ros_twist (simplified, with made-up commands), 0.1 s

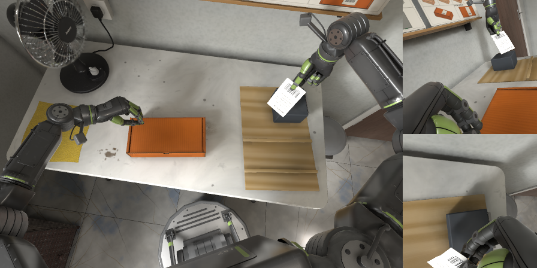R 463 -433 207, -26 52 -81, 38 -72 -58, 0, tips 15 41 124, 24 54 125, 6 52 125, -10 42 57, -22 41 52. L 530 86 135, -20 -49 -85, -36 84 -41, 0, tips 16 -42 123, 24 -50 125, 6 -49 124, -10 -41 61, -22 -40 55. Base. Camera 183 -19 809, 33 -12 -94, -30 -95 1

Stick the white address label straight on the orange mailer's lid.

right_twist: {linear: {x: 0.004, y: 0.087, z: 0.002}, angular: {x: 0.00, y: 0.00, z: 0.69}}
right_gripper: {position: 0.000}
right_thumb: {thumb_x: 0.000, thumb_y: 0.000, thumb_z: 0.000}
right_index: {index_x: 0.000, index_y: 0.000, index_z: 0.000}
right_middle: {middle_x: 0.000, middle_y: 0.000, middle_z: 0.000}
right_ring: {ring_x: 0.000, ring_y: 0.000, ring_z: 0.000}
right_little: {little_x: 0.000, little_y: 0.000, little_z: 0.000}
left_twist: {linear: {x: 0.000, y: 0.000, z: 0.000}, angular: {x: 0.00, y: 0.00, z: 0.00}}
left_gripper: {position: 0.000}
left_thumb: {thumb_x: 0.000, thumb_y: 0.000, thumb_z: 0.000}
left_index: {index_x: 0.000, index_y: 0.000, index_z: 0.000}
left_middle: {middle_x: 0.000, middle_y: 0.000, middle_z: 0.000}
left_ring: {ring_x: 0.000, ring_y: 0.000, ring_z: 0.000}
left_little: {little_x: 0.000, little_y: 0.000, little_z: 0.000}
cmd_vel: {linear: {x: 0.000, y: 0.000}, angular: {z: 0.00}}
